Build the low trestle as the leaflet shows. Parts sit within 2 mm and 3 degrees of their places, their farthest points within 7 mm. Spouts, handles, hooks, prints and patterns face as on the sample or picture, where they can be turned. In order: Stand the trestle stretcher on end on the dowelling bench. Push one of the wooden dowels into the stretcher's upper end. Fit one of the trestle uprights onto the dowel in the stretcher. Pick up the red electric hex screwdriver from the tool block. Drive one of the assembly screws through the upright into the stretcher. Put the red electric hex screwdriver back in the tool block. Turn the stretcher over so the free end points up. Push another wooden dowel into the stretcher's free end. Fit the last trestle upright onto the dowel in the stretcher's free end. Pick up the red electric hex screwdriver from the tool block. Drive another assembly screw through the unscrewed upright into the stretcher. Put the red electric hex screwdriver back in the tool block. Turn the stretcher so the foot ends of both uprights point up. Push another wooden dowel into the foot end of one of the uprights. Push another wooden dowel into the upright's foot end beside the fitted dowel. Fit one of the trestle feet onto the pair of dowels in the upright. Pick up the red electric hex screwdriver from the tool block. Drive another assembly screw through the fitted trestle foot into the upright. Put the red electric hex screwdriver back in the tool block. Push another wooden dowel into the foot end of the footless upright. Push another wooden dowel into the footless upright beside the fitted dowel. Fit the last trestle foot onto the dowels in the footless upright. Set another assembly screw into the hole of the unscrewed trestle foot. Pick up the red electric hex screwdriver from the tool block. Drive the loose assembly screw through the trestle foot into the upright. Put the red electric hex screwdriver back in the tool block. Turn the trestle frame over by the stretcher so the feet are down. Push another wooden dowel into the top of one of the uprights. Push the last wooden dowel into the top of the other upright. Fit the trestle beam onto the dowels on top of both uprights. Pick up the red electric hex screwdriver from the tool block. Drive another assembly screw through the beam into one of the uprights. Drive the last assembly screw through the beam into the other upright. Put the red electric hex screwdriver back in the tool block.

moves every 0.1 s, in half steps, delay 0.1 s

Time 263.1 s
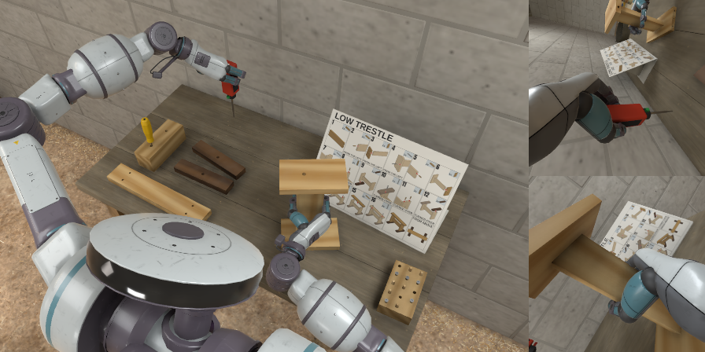C550 R514768452482501598598501518025t522529650i530582651m507567651e576789318 L463720534538571560416500554035t522471653i530416654m506415654e340681444

Rt503543485i500483496m500491497 L587496437500494498500e526472510
L584498432500496498500e525470508
L583498427500496500500e528484513
L583496429500494500500e534480514
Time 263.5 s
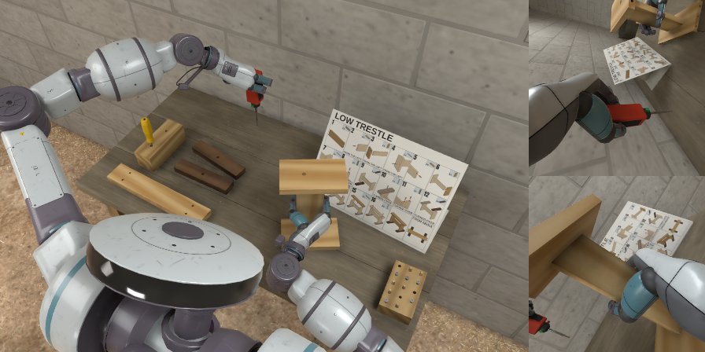C550 R514768452482501598598501518025t522529650i530581651m506568651e576789318 L484719519535570562413500549035t522471653i530416654m506415654e346675446

L583500429500494500500e539484518
L585496430500496498500e543476517
L583500427499496498500e549478518
L583498427500494498500e555472517
